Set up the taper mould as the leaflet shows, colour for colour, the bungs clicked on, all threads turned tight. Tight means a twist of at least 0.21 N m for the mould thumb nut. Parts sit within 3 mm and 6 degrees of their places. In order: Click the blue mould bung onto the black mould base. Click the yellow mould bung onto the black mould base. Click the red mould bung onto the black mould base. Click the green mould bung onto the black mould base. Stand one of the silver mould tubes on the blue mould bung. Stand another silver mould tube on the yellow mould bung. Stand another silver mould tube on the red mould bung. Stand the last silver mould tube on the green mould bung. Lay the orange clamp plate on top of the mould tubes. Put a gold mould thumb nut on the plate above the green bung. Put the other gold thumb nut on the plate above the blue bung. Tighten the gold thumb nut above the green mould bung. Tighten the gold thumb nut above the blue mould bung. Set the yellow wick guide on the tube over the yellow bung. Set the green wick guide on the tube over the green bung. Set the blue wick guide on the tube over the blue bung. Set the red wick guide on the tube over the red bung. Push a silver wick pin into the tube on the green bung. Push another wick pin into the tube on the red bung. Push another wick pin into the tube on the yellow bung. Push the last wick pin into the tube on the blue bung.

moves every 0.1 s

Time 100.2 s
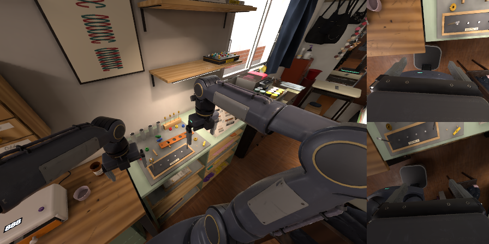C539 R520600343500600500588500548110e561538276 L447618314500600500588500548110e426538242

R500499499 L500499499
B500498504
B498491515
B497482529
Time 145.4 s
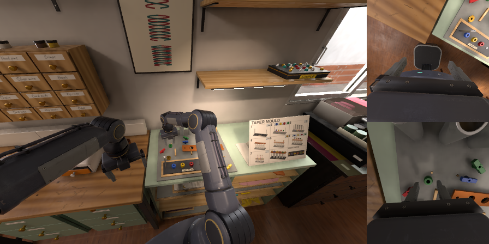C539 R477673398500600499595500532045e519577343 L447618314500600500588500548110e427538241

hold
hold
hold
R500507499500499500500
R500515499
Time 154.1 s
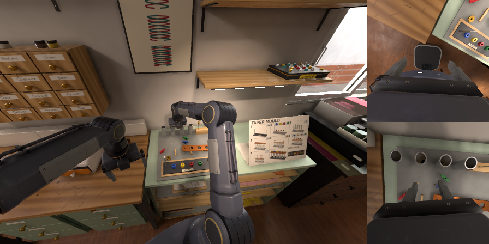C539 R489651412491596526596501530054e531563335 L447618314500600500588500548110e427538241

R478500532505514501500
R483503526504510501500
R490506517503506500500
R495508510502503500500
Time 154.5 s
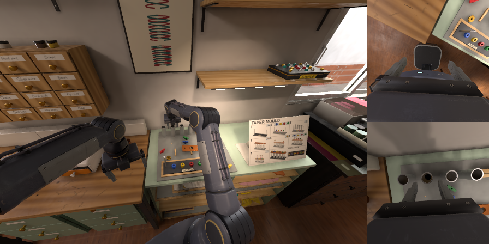C539 R481653424496595532599500513054e520571340 L447618314500600500588500548110e427538241

R499505503
hold
hold
hold
hold
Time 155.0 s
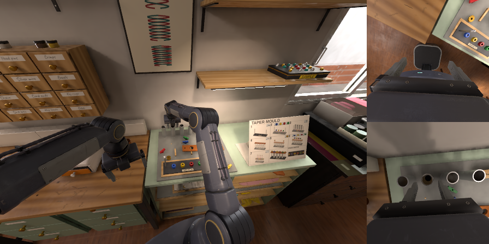C539 R481654425496594533599500512054e519572340 L447618314500600500588500548110e427538241

R499507502
R498514505
R499519507501500500500
R499518506
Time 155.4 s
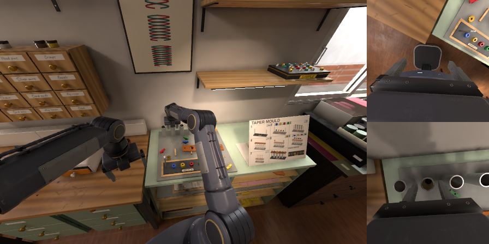C539 R480661427496594533599500512054e518576343 L447618314500600500588500548110e427538241

R499515504
R500510503500500500473
R500505502
R500502500
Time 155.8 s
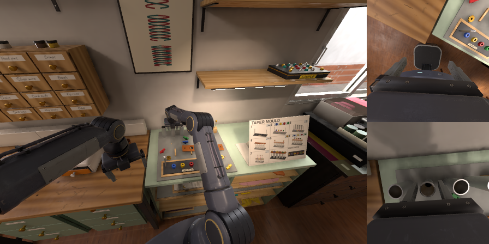C539 R480665429496594533599500512045e517581345 L447618314500600500588500548110e427538241

hold
hold
hold
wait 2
R500487498500500500504
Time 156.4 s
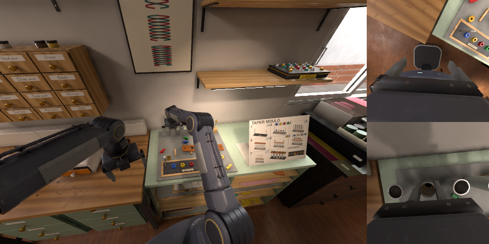C539 R480665429496594533599500512034e517581345 L447618314500600500588500548110e427538241

R500475494e505488495
R501469480e510473487
R503472463e512461477
R504477448e513456470
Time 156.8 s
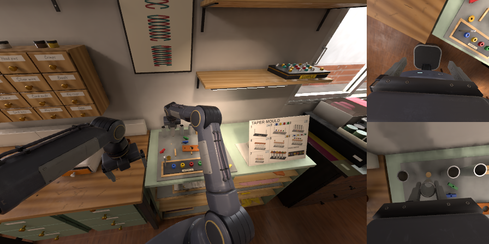C539 R481653418495594534599500513034e521569338 L447618314500600500588500548110e427538241

R504483438e514457465
R505489434
R505493433
R505496433
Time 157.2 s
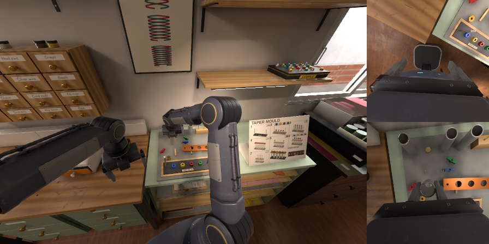C539 R483649393495594534599500513034e527551322 L447618314500600500588500548110e427538241

R505498433
R505501439
R504504443
R503507455
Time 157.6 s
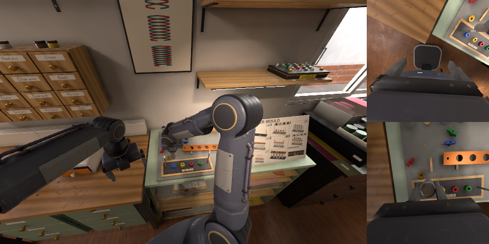C539 R484650367495594534599500513034e531542308 L447618314500600500588500548110e427538242

R503509465
R502511480
R500512492
R500508497
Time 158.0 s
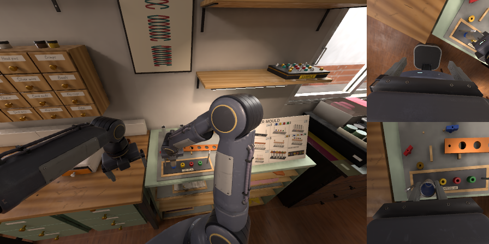C539 R485655357496594533599500513034e529541305 L447618314500600500588500548110e427538242

hold
hold
hold
hold
R500507500
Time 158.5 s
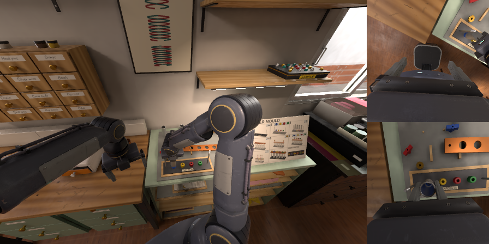C539 R485655357496594533599500512034e529541306 L447618314500600500588500548110e427538242

R500514500
R500516500
R500513499
R501508499
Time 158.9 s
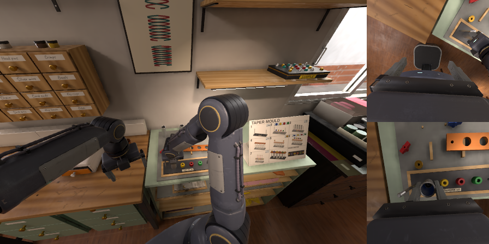C539 R485662357496594533599500512034e523543308 L447618314500600500588500548110e427538241

hold
hold
hold
R500500499500500500510
R500499499500500500509
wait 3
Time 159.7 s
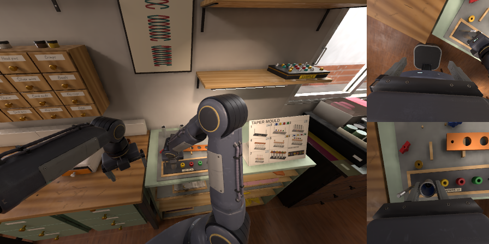C539 R485662357496594533599500512044e523543309 L447618314500600500588500548110e427538242

hold
hold
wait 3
R501488499
R501475499
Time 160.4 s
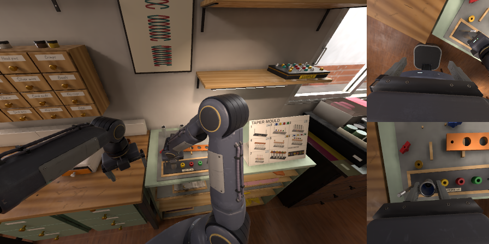C539 R485661357496594533599500512043e525542308 L447618314500600500588500548110e427538241

R500468500
R498468504
R494471519500499500500
R489479534500498500511
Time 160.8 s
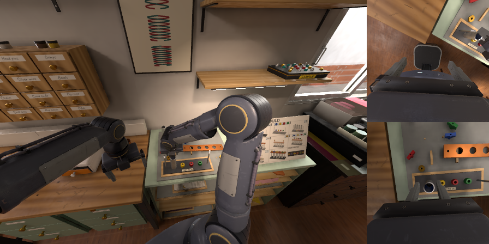C539 R484647361495594533599500513043e533540305 L447618314500600500588500548110e427538242

R484487546500496499500
R481493554500495499500
R481498556501496500500
R481502557501495501500e484526537
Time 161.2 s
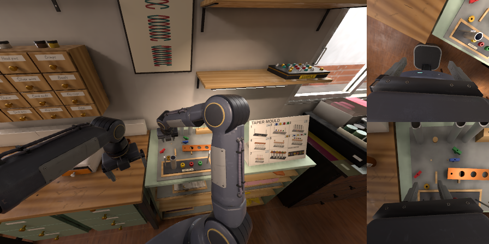C539 R477644380494594533598500518050e526547316 L447618314500600500588500548110e427538241

R482505556501495501500e485531538
R482507556501495500500
R482508552501496500500
R484510547501497500500
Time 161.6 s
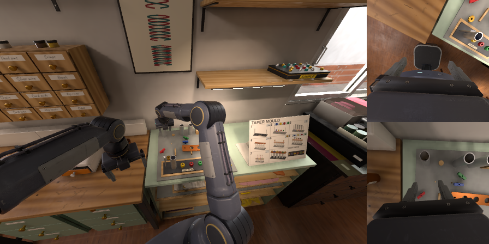C539 R468647408491594532597500526054e519561332 L447618314500600500588500548110e427538241

R487512540501497500500
R490512530
R494511518501499501500
R497510509
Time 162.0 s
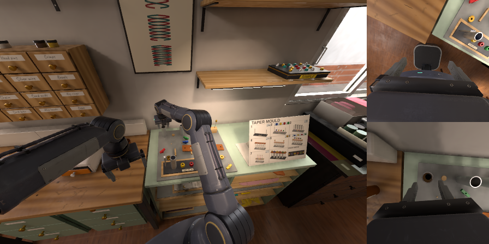C539 R464652422490594532596500529054e513575340 L447618314500600500588500548110e427538241

R499505503501500500500
R499501500
hold
hold
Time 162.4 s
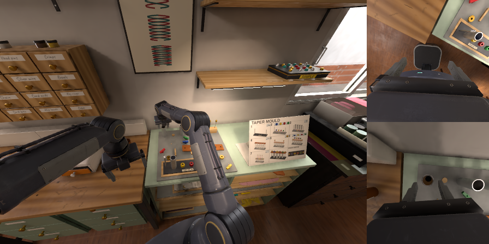C539 R464654423490594532596500529054e512577341 L447618314500600500588500548110e427538241

hold
R499507501
R498515504
R498519506
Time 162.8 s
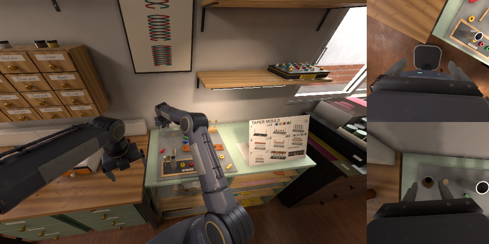C539 R463659424490594532596500529054e511579343 L447618314500600500588500548110e427538241

R498518506
R499515504
R499511503500500500473
R500505501
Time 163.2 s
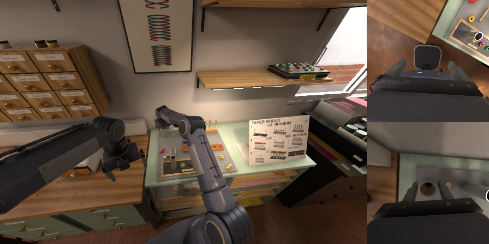C539 R462665427490594532596500529054e509585345 L447618314500600500588500548110e427538241

R500502500
hold
hold
hold
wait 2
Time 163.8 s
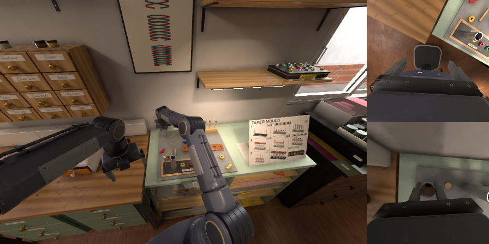C539 R462665427490594532596500529033e509586345 L447618314500600500588500548110e427538241

R500488498
R501477495501499500500
R507471485501496500500
R515471473500493500500
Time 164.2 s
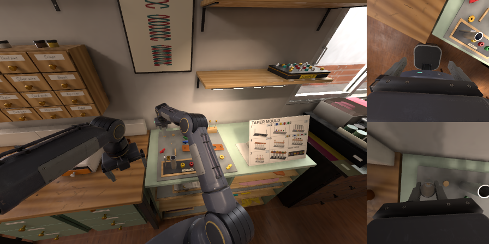C539 R464658424489594533595500532033e512579342 L447618314500600500588500548110e427538241

R521475460499490500500
R525479451499487500500
R527484446500484500500
R528488445500483499500
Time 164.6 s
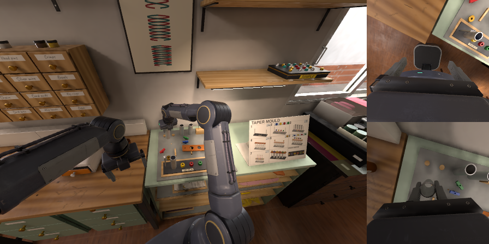C539 R474649405483594531587500549033e528559331 L447618314500600500588500548110e427538241

R528492445499482499500
R528494445499482500500
R528497444499482500500
R527499446499484500500
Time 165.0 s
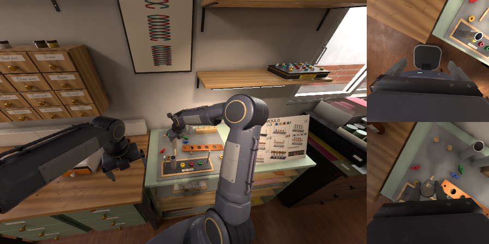C539 R486646380476594525571499571033e544548317 L447618314500600500588500548110e427538241

R526503450499486500500
R523507455499488499500
R518513465499491499500
R513516474500494500500
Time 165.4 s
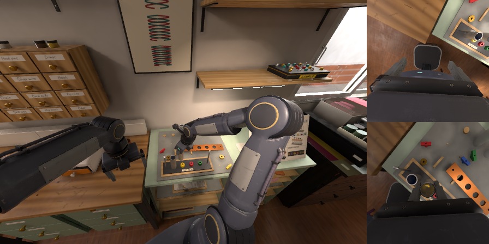C539 R496650361473594519557500582033e553544306 L447618314500600500588500548110e426538242

R506515486500497500500
R502513494
R500507498
hold
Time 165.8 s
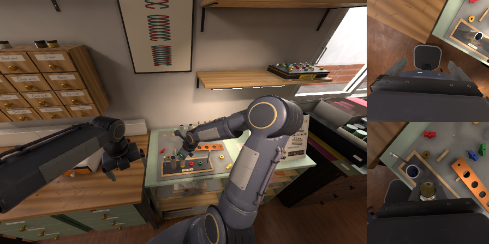C539 R498655358472594518554500584033e553544307 L447618314500600500588500548110e427538241

R500499499
hold
hold
R500507500500500501500
R500514500
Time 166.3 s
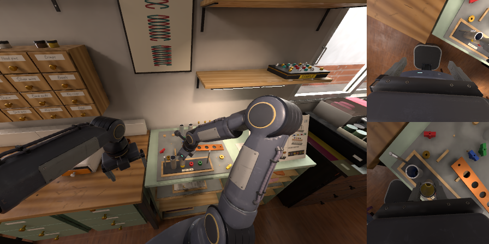C539 R498657358472594518555500584033e553545309 L447618314500600500588500548110e427538242

R500516499
R500513499
R500507499
hold
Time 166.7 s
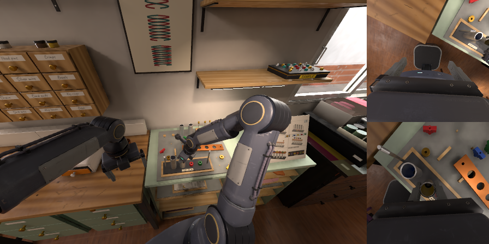C539 R498662358471594518554500584033e551547313 L447618314500600500588500548110e427538241

hold
R500500499500500500510
R500499499
hold
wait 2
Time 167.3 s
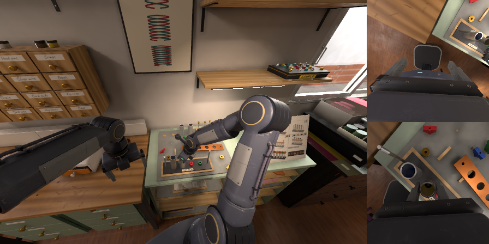C539 R498662358471594518554500584043e551547313 L447618314500600500588500548110e427538241

hold
hold
hold
R500487499
R500474499
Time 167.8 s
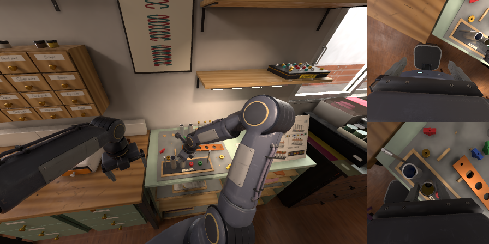C539 R498660358471594518555500584043e552546311 L447618314500600500588500548110e427538241

R500468500500501500500
R500468505500503500500
R500472520500507500500
R499478537500511500511e498504510
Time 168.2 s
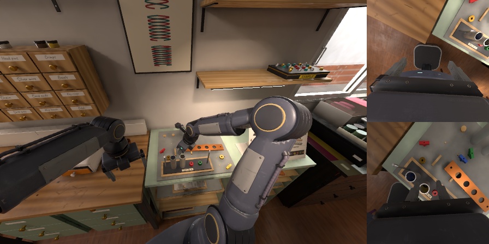C539 R498646365473594521561500579043e554543304 L447618314500600500588500548110e426538242

R499488550500517500500e492509524
R500494559500522500500
R500499562500524500500
R500502560501525500500
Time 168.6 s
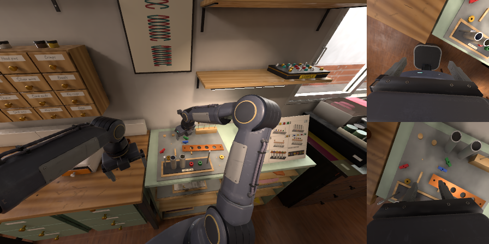C539 R498644390481594527583501556054e549548316 L447618314500600500588500548110e427538241

R500505559501526500500
R500507559501525500500
R500509554501521499500
R500509546501517499500
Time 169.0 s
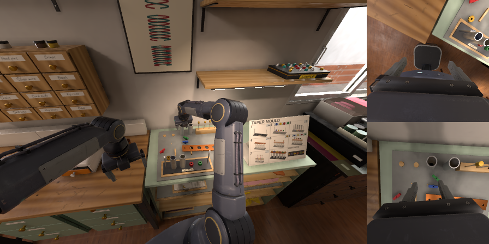C539 R498648415492594532597500524054e537558331 L447618314500600500588500548110e427538241

R500510538501512500500
R500512529501508500500
R500512519501505500500
R499510509501503500500
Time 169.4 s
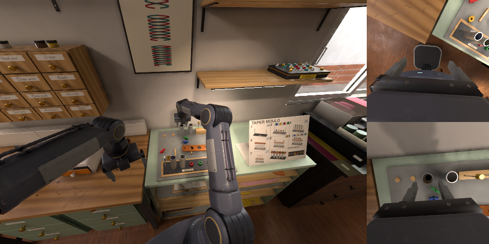C539 R498653427496594533599500513054e530569339 L447618314500600500588500548110e427538241

R500506503
hold
hold
hold
hold
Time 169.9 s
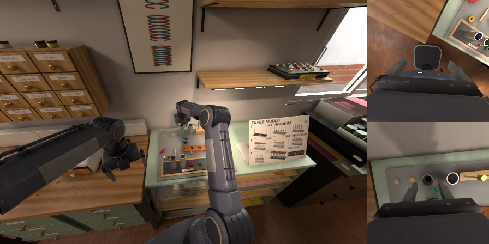C539 R498654427496594534599500512054e529570340 L447618314500600500588500548110e427538241

R499506501
R499514504
R499519506
R499518506
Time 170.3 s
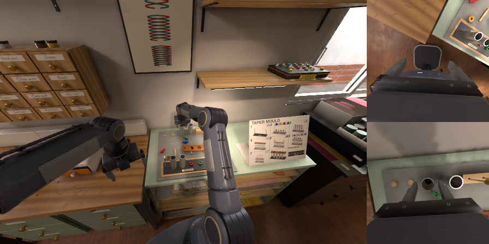C539 R498661429496594534599500512054e528574342 L447618314500600500588500548110e427538241

R499516504
R500511503500500500472
R500505501
R500501500
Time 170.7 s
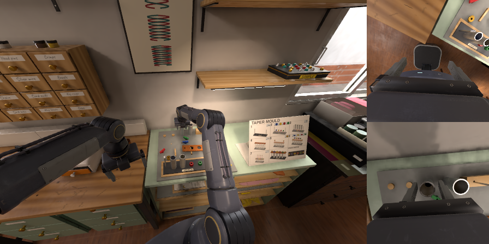C539 R497665431496594533599500512053e527578345 L447618314500600500588500548110e427538241

hold
R500499499
hold
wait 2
R500499499501500500504
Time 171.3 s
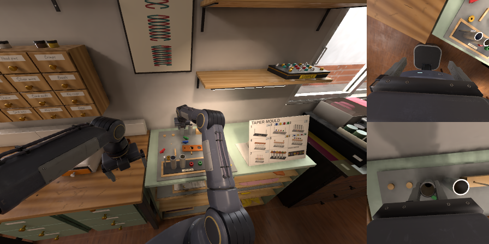C539 R497665431496594534599500512034e527578345 L447618314500600500588500548110e427538241

hold
hold
R500489499500499500500
R500478496
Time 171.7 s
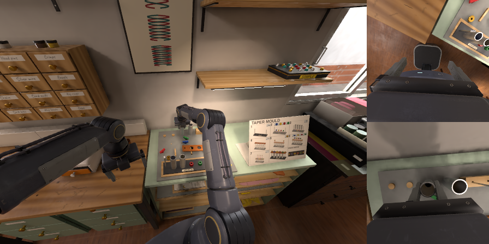C539 R498662431496594534599500513034e528577344 L447618314500600500588500548110e427538241

R502471485500496500500
R505471472500491500500
R508474459500486500500
R510478448500483500500
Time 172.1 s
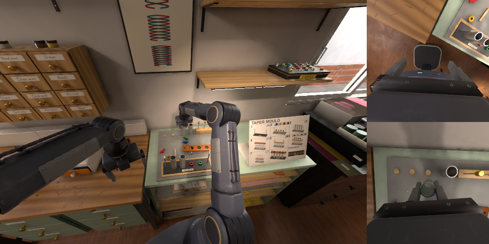C539 R500652420492594533597500525034e535564336 L447618314500600500588500548110e427538241

R512483443500480500500
R511488442499478500500e536474467
R511492441499478500500e534479467
R512494440500478500500
